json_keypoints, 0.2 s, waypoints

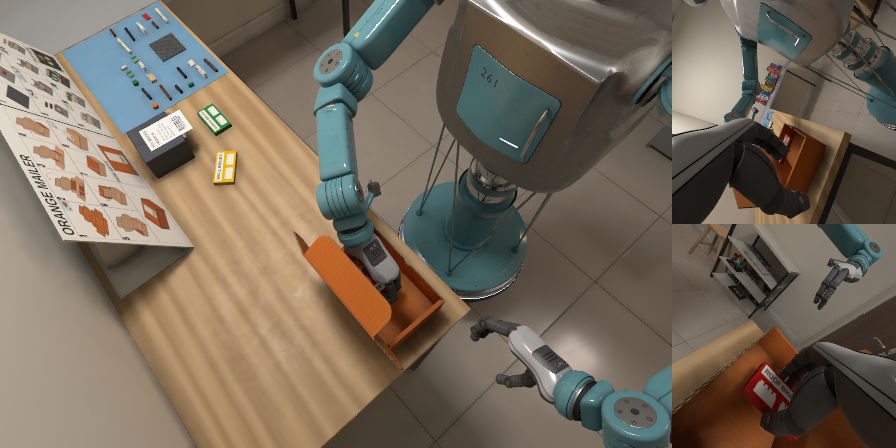R 525 74 74, 10 0 -99, 0 100 0, 47, tips 15 15 124, 21 76 126, 4 77 125. L 485 314 153, 29 -30 -91, 30 93 -22, 60, tips 15 -9 124, 21 -84 126, 4 -85 125. Base. Camera 728 265 892, -24 -38 -89, -77 63 -6
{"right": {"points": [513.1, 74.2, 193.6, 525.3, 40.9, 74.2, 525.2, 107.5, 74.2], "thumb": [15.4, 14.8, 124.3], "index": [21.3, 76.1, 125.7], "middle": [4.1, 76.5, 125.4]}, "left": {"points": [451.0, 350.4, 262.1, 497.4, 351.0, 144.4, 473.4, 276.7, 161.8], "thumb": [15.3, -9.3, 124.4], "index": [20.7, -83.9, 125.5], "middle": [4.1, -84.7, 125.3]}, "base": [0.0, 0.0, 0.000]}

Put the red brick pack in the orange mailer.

{"right": {"points": [513.6, 80.5, 156.8, 526.4, 54.8, 37.4, 526.5, 106.8, 37.5], "thumb": [16.2, 28.6, 122.4], "index": [21.0, 66.6, 124.4], "middle": [4.2, 71.2, 124.3]}, "left": {"points": [451.0, 350.3, 262.1, 497.5, 350.9, 144.4, 473.4, 276.5, 161.8], "thumb": [15.5, -9.6, 124.4], "index": [20.7, -84.1, 125.5], "middle": [4.1, -84.5, 125.3]}}
